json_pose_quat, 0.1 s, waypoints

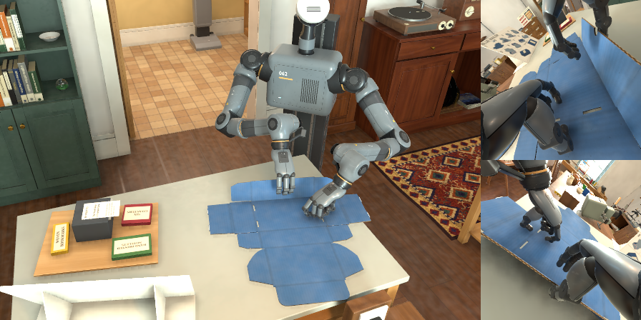R 564 82 860, -6 -4 -100, 88 47 -7, 40, tips 17 18 124, 26 75 124, 6 75 125, -15 75 121. L 608 220 802, 1 0 -100, -74 67 -1, 27, tips 18 -16 108, 27 -76 109, 6 -44 75, -13 -40 67. Base. Camera 1755 355 1829, -76 -28 -58, -36 93 1
{"right": {"position": [0.564, 0.082, 0.860], "rotation": [0.016, -0.512, -0.858, 0.034], "gripper": 0.040, "thumb": [0.017, 0.018, 0.124], "index": [0.026, 0.075, 0.124], "middle": [0.006, 0.075, 0.125], "ring": [-0.015, 0.075, 0.121]}, "left": {"position": [0.608, 0.220, 0.802], "rotation": [0.006, -0.404, 0.915, -0.001], "gripper": 0.027, "thumb": [0.018, -0.016, 0.108], "index": [0.027, -0.076, 0.109], "middle": [0.006, -0.044, 0.075], "ring": [-0.013, -0.040, 0.067]}, "base": [0.000, 0.000, 0.000]}

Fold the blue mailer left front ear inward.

{"right": {"position": [0.565, 0.086, 0.859], "rotation": [0.008, -0.513, -0.858, 0.019], "ring": [-0.015, 0.075, 0.122]}, "left": {"position": [0.609, 0.220, 0.791], "rotation": [0.002, -0.405, 0.915, 0.002], "gripper": 0.030, "thumb": [0.017, -0.016, 0.109], "index": [0.027, -0.081, 0.111], "ring": [-0.013, -0.040, 0.066]}, "base": [0.000, 0.000, 0.001]}
